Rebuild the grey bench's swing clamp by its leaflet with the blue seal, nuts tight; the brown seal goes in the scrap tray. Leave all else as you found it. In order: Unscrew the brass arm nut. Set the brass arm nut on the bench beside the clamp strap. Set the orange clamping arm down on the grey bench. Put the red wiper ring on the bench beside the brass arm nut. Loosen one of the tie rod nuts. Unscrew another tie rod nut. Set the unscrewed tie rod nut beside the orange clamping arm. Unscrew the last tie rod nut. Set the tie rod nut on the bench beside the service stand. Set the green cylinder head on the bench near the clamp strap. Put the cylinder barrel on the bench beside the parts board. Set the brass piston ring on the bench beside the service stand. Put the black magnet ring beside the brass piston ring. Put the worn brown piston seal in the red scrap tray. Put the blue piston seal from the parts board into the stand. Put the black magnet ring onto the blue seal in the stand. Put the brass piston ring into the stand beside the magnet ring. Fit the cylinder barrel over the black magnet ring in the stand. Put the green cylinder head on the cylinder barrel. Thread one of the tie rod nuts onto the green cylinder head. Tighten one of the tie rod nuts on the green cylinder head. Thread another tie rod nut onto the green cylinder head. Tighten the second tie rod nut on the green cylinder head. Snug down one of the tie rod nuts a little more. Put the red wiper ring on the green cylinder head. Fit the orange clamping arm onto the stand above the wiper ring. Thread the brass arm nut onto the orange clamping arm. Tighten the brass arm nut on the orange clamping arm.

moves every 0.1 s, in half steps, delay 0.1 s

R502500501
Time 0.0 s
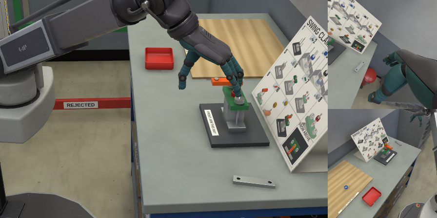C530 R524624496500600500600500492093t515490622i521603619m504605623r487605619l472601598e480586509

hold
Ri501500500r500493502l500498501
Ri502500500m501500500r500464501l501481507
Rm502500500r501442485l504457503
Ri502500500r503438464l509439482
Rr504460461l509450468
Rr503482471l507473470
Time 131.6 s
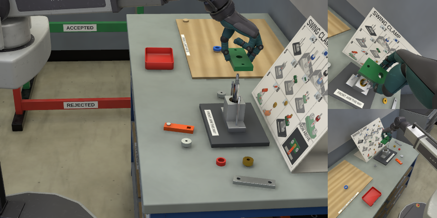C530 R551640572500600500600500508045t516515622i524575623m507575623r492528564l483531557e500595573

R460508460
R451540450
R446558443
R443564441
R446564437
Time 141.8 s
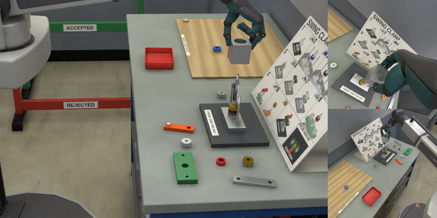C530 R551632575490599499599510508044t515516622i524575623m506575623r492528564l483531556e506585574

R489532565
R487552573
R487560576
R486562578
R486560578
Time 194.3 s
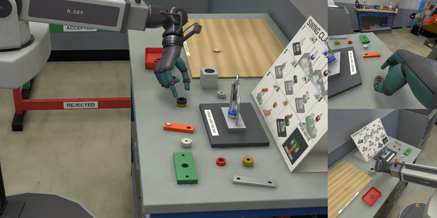C530 R514684601541585466435501424022t515519622i516576623m507536587r491531578l482532570e486638634

R503532497500500503500
R501526498
R501520498
hold
R500502497
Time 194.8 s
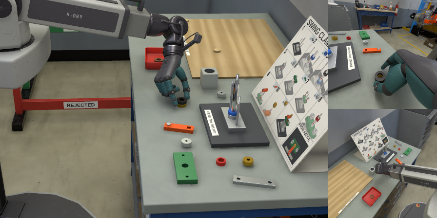C530 R515692601540585466435500424022t515519622i516576623m507536587r491531578l482532570e487644634

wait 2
Rt500501500
Rt500505500i500496500
Rt500508500i500492500
Rt500511500i500489499
Rt500502500i500498500
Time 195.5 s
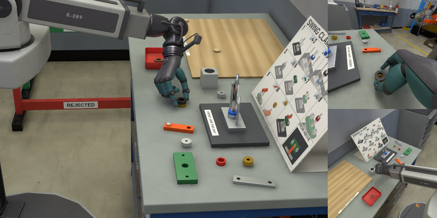C530 R514692601540585466435500424017t515523622i516572623m507536587r491531578l482532570e487644634

Rt500504498i500497499m500500498r500499497l501500499
Rt500506498i501494499m500498496r500499496l501499496
Rt500510497i501490498m500498496l502499496
R501498498t501510498i501490499m500498496r500499496l502499496
R501490498i501490498m500498496r500499496l502500496
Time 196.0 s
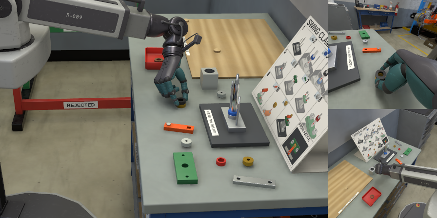C530 R514692601540585466435500424009t515527621i516568623m507535584r491530575l482532567e487644634

R501478498t501510497i501489498m500498496r500499496l501500496
R504460495t501511497i501487498m500499496r500499496l501499496
R506442490500498500500t501512497m500499496r500499496l500499496
R513426472500490500500i502488498m500499496r500499496l500500496
R523420454498480499500m500499496r500499496
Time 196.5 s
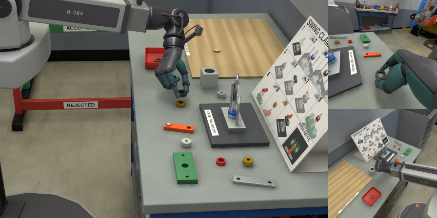C530 R515683600540585466436500423008t515527622i515567623m507532578r491529571l484530561e487637633

R533426436498474499500m500499496r500500496
R541434425500468500500
R552438424498460499500m500500497r500500497l501500499
R560440430498456499500
R568440442498452499500m500501498r500500497
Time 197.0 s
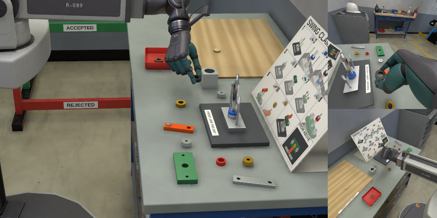C530 R525663584547585479459500409007t515527622i516567623m507531573r492528566l483531557e486620617

R576442452498448499500
R576446460498450496500
R571452469498454496500
R558474479500462497500
R541498483500472497500
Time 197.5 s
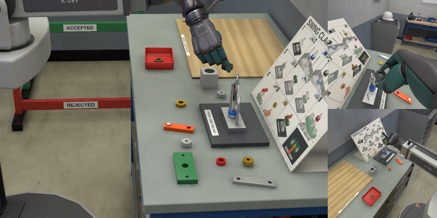C530 R545647573552585502503500400008t515527622i516567623m507532571r492528565l484531556e490608600

R525516490498484499500
R510526495
R503518500
R500506500501500498500
hold
